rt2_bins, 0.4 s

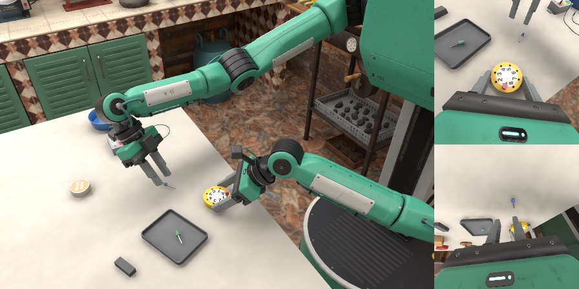R 765 -231 57, -24 48 -85, -89 -46 -1, 27. L 664 -117 18, 52 -52 -68, -71 -71 0, 69. Camera 1008 415 686, -42 -66 -62, -82 57 -5

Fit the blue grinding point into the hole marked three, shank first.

0 126 117 121 127 130 141 185 128 128 128 128 128 128 103
